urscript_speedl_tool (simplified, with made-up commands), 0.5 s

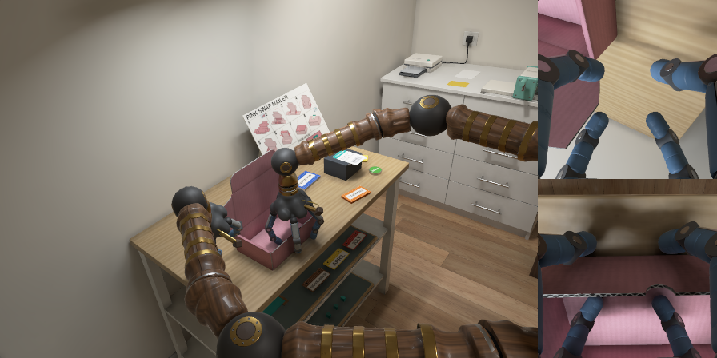R 7 859 969, 5 100 -5, -100 5 -5, 92, tips 0 -56 179, 56 0 179, 1 56 179, -55 -1 179. L -230 755 877, 1 84 54, 15 53 -83, 72, tips 0 46 179, 46 0 179, 0 -46 179, -46 0 179. Base. Camera 1683, -5 54 84, 100 10 0

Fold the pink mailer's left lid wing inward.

right: speedl(in_tool([0.000, 0.000, 0.000, 0.00, 0.00, 0.00]), a=5)
right: rq_move(131)
right: set_thumb([0.000, 0.000, 0.000])
right: set_index([0.000, 0.000, 0.000])
right: set_middle([-0.001, 0.002, 0.000])
right: set_ring([-0.004, 0.003, -0.002])
left: speedl(in_tool([0.131, 0.044, -0.013, -0.01, -0.01, -0.01]), a=5)
left: rq_move(161)
left: set_thumb([0.000, 0.000, 0.000])
left: set_index([0.000, 0.000, 0.000])
left: set_middle([0.000, 0.000, 0.000])
left: set_ring([0.000, 0.000, 0.000])
set_base([0.000, 0.000, 0.000])
